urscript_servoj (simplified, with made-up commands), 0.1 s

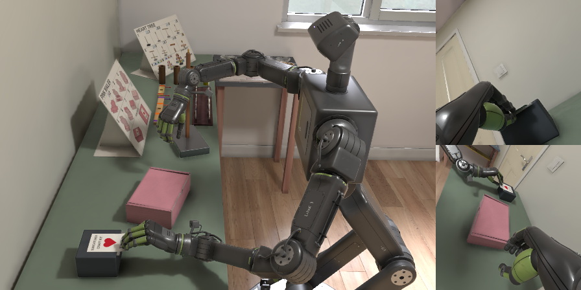R joints 85 57 -87 96 100 -54 -22, 515 -208 944, -1 0 -100, 54 84 0, 28, tips 16 27 124, 21 69 125, 4 70 125, -12 70 122, -27 72 109. L joints 31 45 -65 88 -73 -55 128, 607 263 863, 91 4 -41, -41 -3 -91, 0, tips 15 -38 125, 21 -51 126, 3 -52 126, -13 -53 122, -28 -57 109. Torso joints 405. Base. Camera 379 1283 1755, -1 -87 -49, -100 -1 4
right: servoj([1.4752, 0.9887, -1.5100, 1.6716, 1.7530, -0.9503, -0.3924])
right: rq_move(181)
right: set_thumb([0.016, 0.027, 0.124])
right: set_index([0.021, 0.069, 0.125])
right: set_middle([0.004, 0.070, 0.125])
right: set_ring([-0.012, 0.070, 0.122])
right: set_little([-0.027, 0.072, 0.109])
left: servoj([0.5461, 0.7862, -1.1350, 1.5296, -1.2731, -0.9529, 2.2301])
left: rq_move(255)
left: set_thumb([0.015, -0.038, 0.125])
left: set_index([0.021, -0.051, 0.126])
left: set_middle([0.003, -0.052, 0.126])
left: set_ring([-0.013, -0.053, 0.122])
left: set_little([-0.028, -0.057, 0.109])
set_torso([0.405])
set_base([0.000, 0.000, 0.0000])

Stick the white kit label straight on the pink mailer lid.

right: servoj([1.4698, 0.9854, -1.4970, 1.6433, 1.7898, -0.9728, -0.4615])
right: rq_move(174)
right: set_thumb([0.016, 0.024, 0.124])
right: set_index([0.021, 0.069, 0.126])
right: set_middle([0.004, 0.069, 0.125])
right: set_little([-0.028, 0.072, 0.109])
left: servoj([0.5496, 0.7941, -1.1286, 1.5454, -1.2585, -0.9465, 2.2142])
left: rq_move(254)
left: set_thumb([0.016, -0.050, 0.121])
left: set_index([0.020, -0.046, 0.124])
left: set_middle([0.004, -0.049, 0.124])
left: set_ring([-0.013, -0.047, 0.122])
left: set_little([-0.027, -0.049, 0.109])
